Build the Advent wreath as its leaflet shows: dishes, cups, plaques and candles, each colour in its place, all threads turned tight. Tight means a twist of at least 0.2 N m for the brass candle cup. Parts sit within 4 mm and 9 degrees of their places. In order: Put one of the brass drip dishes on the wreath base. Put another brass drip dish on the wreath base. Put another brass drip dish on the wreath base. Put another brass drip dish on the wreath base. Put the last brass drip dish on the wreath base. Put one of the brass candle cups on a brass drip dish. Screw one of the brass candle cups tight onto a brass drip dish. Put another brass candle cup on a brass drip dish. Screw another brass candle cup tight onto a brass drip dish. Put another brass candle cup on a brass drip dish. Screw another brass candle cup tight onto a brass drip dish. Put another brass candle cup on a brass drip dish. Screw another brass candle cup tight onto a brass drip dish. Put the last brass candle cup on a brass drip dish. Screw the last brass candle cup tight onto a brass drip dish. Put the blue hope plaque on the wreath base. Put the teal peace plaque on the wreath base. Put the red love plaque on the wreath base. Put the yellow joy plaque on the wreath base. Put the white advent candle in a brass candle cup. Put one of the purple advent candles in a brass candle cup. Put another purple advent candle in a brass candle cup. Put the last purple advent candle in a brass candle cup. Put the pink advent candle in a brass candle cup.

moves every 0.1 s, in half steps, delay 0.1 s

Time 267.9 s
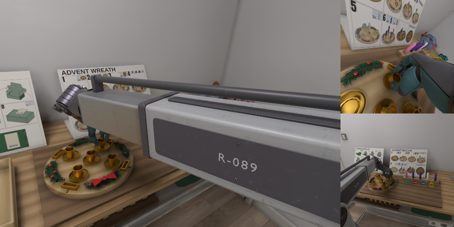C525 R446607402499600500548500588022t515530621i524566623m506567623r492528565l483531556e458551360

R501500503498606499500
R501500503498608499500
R501500503497608498500
R501500503497606498500
R501500503497580498500
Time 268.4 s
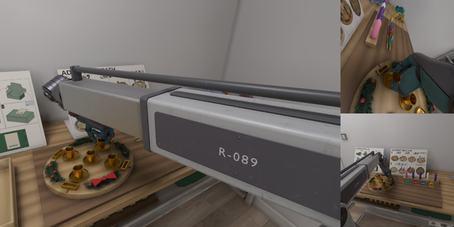C525 R446607402499600501600501507022t515530622i524566623m506567623r492528565l483531556e439552378

R501500503498536499500
hold
Rt500508498m501495499
hold
Rt500504499i499497499m500497499r500500499
R502500501500496500500t501500500i500501500m499500500r500501500
R502500501500494500500r499500500
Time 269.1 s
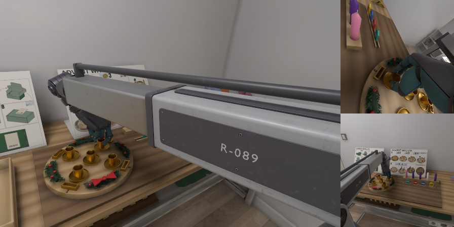C525 R446607402500600500598500481023t515529622i524566623m506567623r492528565l483531556e436552388

R500500500499492502500t500499500i500501500m500501500r500500499
R499500502499466502500i500501500m500501500r500500499
R500500500500428500500t500498500i500501500m500502500
R500500500501404498500t500495500i500505500m500505500r500500501l500500502
R501498498503396499500m501505499r499501505l499500506
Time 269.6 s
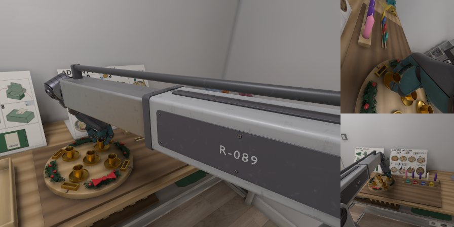C525 R446607402500600499599500511027t515528622i524569623m505570623r492529565l483531556e438552380

R503498499502394501500m501503499r499501506l500499507
R503500499502394501500i500501500m501500500l500500506
R502500501502396501500m500499500r500501503l500500506
R503498499502396501500i500499500r500501503l500500505
R503498499502394501500r500501503l500500505
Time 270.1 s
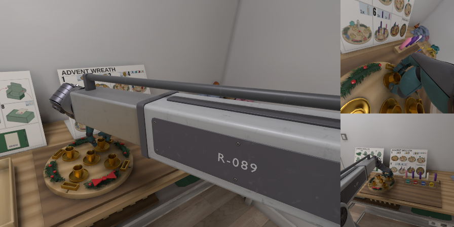C525 R446607402501600499547501589035t515523622i524573623m506573623r492530572l483531564e455551361

R503498499501394503500r500501503l500501502
R504500500501398503500r500501503l500501502
R505500503501402503500l500501502
R505498503501404503500l500501502
R504498505501404503500l500501502
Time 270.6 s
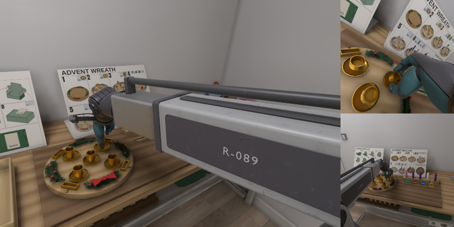C525 R446607401502600499454502589035t515523622i524572623m506573623r492531577l482531569e479551362

R504498505501402503500
R501498505499400502500
R501498505499398502500
R502500504498396503500
R501500503496394502500
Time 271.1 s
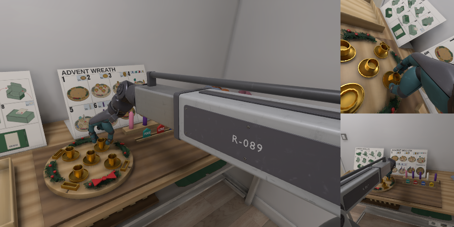C525 R447607401502600501401501517035t515523622i524572623m506573623r492532578l482532570e488551380

R500500504497394501500
R501498505498394499500
R500498504498394499500
R500498504497394498500
R501498503497394498500
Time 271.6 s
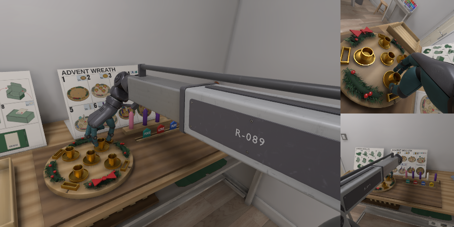C525 R447607402500600501432501427035t515523622i524572623m506573623r492532578l482532570e477552404

R499498502498408499500
R499498502498446499500
hold
hold
hold
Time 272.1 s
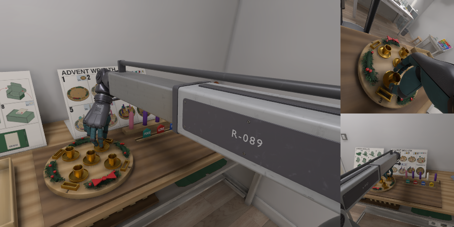C525 R447607402499600500488500401035t515523622i524572623m506573623r492532578l482532570e462552411

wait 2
Rt500503500i500494500m500497500
Rt500505500i500492500m500493500
Ri500492499m500490500
R502500501500506500500t500504500i500495499m500495500
R502500501500544500500t500504500i499498500m500501500
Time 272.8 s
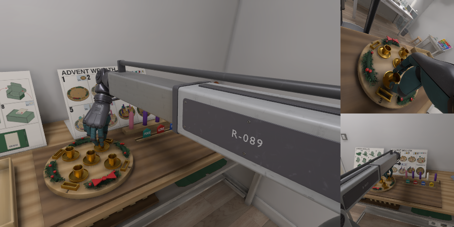C525 R447607402500600500488500401025t515527622i524566623m506568623r492532578l482532570e461552411

R501502503500584500500t500502500i499498500m500497499
R502500501500604500500t501506498i499495499m500494498r500499498l501500499
R503500499499606502500t501510496i499492498m500491497r500499496l501499496
R502500501499608502500t502511496i499492498l502499496
R502500501501608503500r500499496l502499496
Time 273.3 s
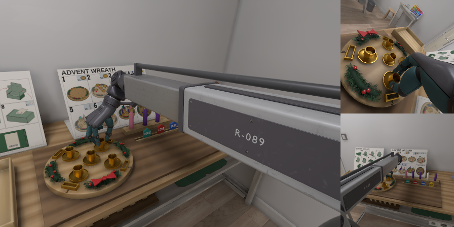C525 R446607401501600500427501432022t515528622i524565623m506566623r492531577l482532569e478552403

R502500501502608501500r500499496l502500496
R502498501502608501500r500499496l501499496
R502500501502608501500r500499496l501499496
R503500499502608501500r500499496l500499496
R501498498502604501500r500499496
